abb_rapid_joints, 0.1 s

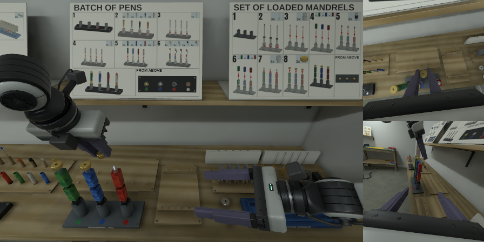R joints 114 52 -143 121 -131 -19 31, 422 -35 1000, 23 91 -34, 97 -24 0, 100. L joints 122 59 -107 123 84 -80 67, 479 252 1066, 46 3 -89, 7 -100 0, 24. Torso joints 374. Base. Head 4 31. Camera 160 6 1367, 85 6 -52, 7 -100 0
T_ROB_R: MoveAbsJ [114.3,52.1,-143.3,121.4,-130.6,-19.5,30.5], vmax, fine, tool0;
T_ROB_R: g_MoveTo 99.7;
T_ROB_L: MoveAbsJ [122.0,59.2,-106.9,123.0,84.2,-79.6,67.5], vmax, fine, tool0;
T_ROB_L: g_MoveTo 23.7;
Set_torso [374.2];
Set_base [0.0,0.0,0.0];
Set_head [4.1,31.0];

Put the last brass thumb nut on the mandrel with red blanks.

T_ROB_R: MoveAbsJ [114.3,52.1,-143.3,121.5,-130.6,-19.4,30.5], vmax, fine, tool0;
T_ROB_L: MoveAbsJ [123.4,54.6,-103.9,125.9,87.7,-82.4,74.5], vmax, fine, tool0;
T_ROB_L: g_MoveTo 13.5;
